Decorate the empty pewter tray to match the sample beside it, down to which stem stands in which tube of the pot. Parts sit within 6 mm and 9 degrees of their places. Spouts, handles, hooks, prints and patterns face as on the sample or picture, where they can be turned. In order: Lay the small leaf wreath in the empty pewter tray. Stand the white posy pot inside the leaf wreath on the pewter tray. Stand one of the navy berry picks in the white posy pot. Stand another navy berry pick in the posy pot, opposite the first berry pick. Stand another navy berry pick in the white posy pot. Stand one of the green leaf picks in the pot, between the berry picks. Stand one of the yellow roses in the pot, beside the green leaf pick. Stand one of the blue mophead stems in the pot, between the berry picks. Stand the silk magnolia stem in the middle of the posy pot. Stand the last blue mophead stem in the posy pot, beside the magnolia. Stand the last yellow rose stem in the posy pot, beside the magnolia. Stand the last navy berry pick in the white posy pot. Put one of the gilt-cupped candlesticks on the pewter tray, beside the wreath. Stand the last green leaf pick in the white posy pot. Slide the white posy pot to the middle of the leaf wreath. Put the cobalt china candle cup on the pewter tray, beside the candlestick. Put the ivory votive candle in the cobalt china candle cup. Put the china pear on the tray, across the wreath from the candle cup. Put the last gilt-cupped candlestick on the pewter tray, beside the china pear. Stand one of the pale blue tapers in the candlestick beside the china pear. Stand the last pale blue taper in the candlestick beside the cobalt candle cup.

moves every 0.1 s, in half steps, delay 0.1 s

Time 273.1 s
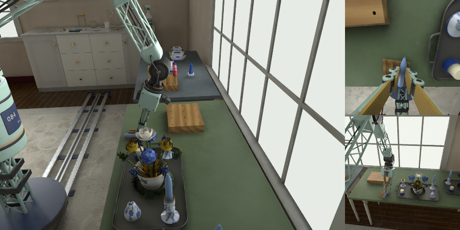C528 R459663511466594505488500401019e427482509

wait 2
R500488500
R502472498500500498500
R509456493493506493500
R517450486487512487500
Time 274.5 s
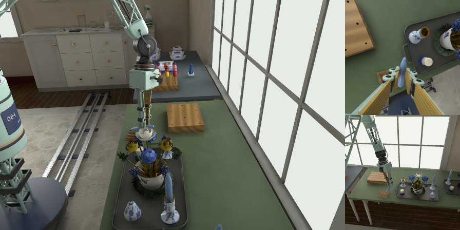C528 R467644503497597477456478413019e413459520

R519476486475518477500
R518476484475518477500
R518472484475520475500
R518472482475520475500
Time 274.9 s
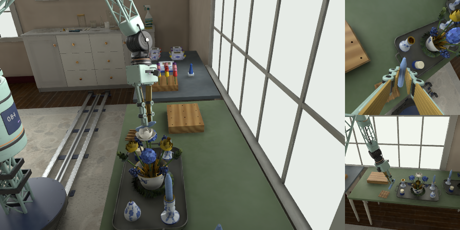C528 R471639500509592462441474424019e410456527

R520472482473520473500
R520472482473520473500
R520472482473520473500
R520472480473518473500
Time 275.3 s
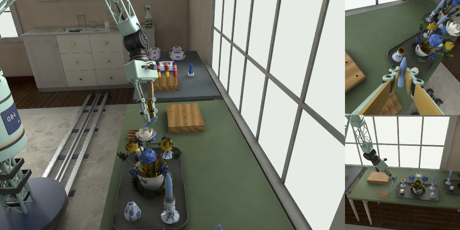C528 R474633496518582446426475438019e410457534

R522474479473518471500
R524476479473518471500
R526478477471518471500
R526482477471516471500
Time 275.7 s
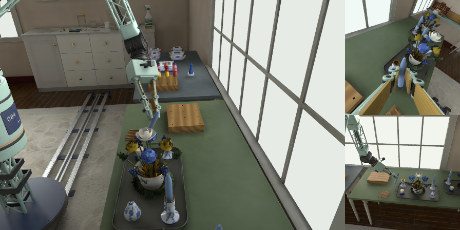C528 R479628491524567430414482452019e413463541

R527484475471516471500
R527488475471514471500
R531492474471514471500
R535494470471512471500
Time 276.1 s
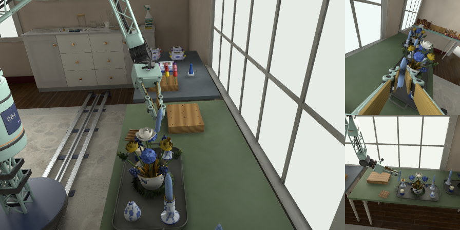C528 R485625486527548417407492465019e419474547

R533504470475510477500
R524514477484506484500
R515518486491500491500
R505514493496498496500
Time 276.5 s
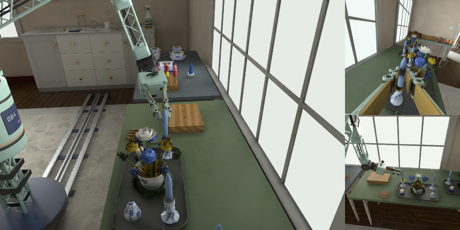C528 R490627482527535410404500471019e426487548

R502508498
hold
R500500500
hold
hold
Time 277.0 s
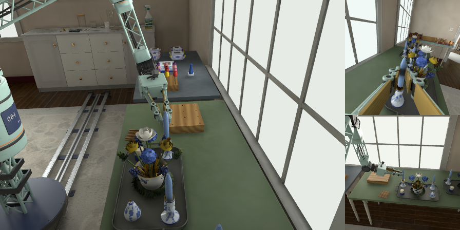C528 R490628481528534410405500470019e427488548

R502508500
R502514500
R502516500
R498512500
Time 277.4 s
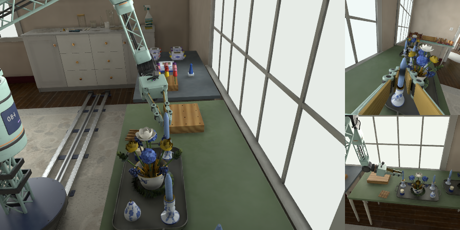C528 R491630481528534410404500471019e427490548

R498510500
R500510498
R500512500
R500516500
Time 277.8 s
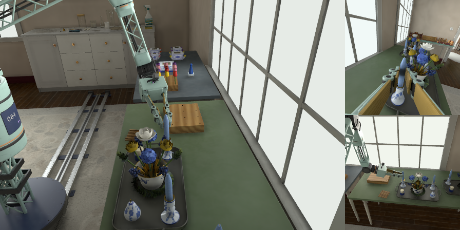C528 R491632481528534410404500470019e428492548

R500524500
R500530498
R500532500
R500532498
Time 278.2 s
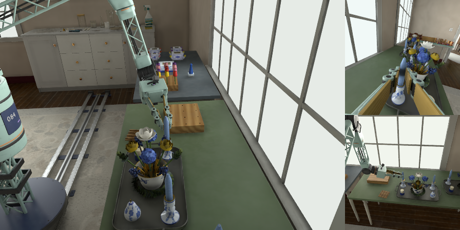C528 R491635482528532410404500470019e430496549

R500530498
R500526498
hold
hold
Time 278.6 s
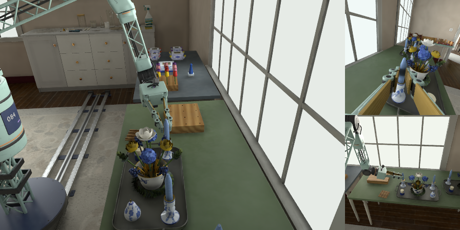C528 R491637482528532409404500470019e431498550

hold
R500510498
R500502498506500501517
R500500498
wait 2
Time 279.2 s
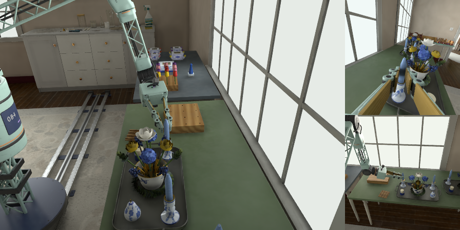C528 R491637481528533410405500470025e430497549

hold
hold
hold
hold
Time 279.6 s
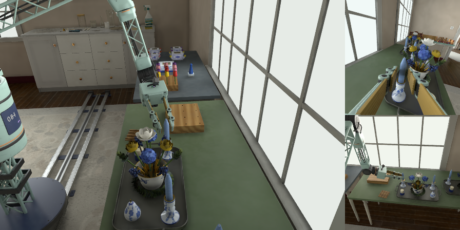C528 R491637481528534410404500470037e430496549

R497496510
R492492521
R488486536
R485482544
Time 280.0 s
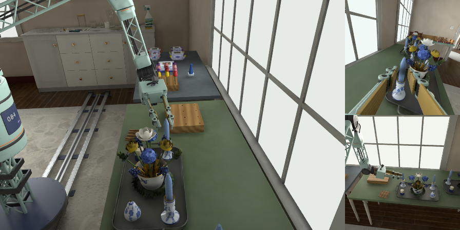C528 R489635485528534410405501470037e428494552

R476468555
R466452558498502502500
R456434555494506505500
R449424544493508509500
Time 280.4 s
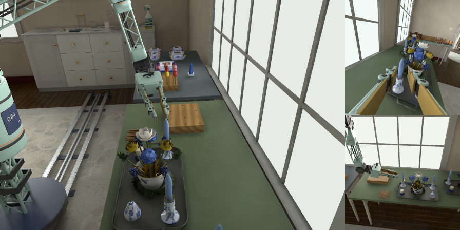C528 R483626497528533410404499470037e422486561

R443414529495508507500
R439412515
R444418504502502498500
R449428498503498494500
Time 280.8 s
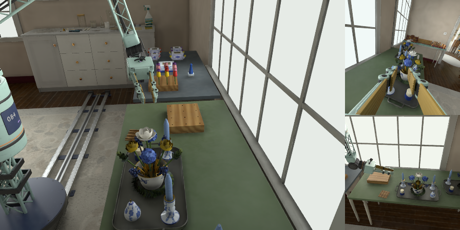C528 R471608501526533409404497471037e411469564

R459442495504498496500
R471458495502500498500
R488478497
R496494498
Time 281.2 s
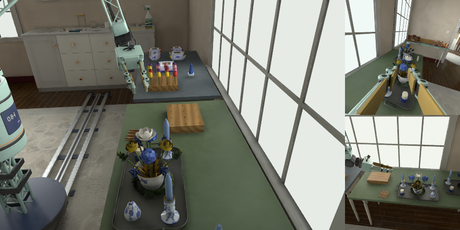C528 R464599500529535411405501469037e404458562

hold
hold
hold
hold
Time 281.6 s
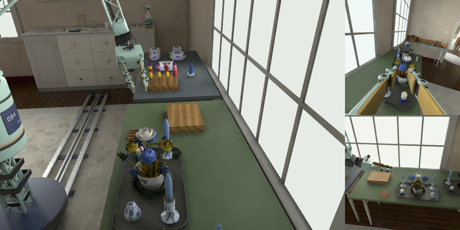C528 R464599500528534410405500470037e404459562

hold
hold
hold
hold
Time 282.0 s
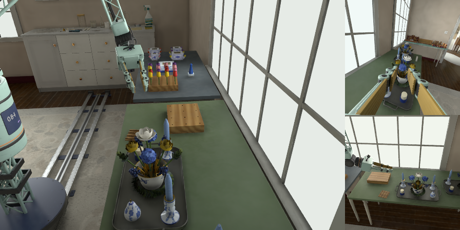C528 R464599500528534410405500470037e404459562

hold
hold
hold
hold
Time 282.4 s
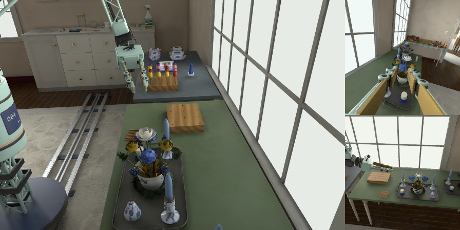C528 R464599500528534410405500470037e404459562

done
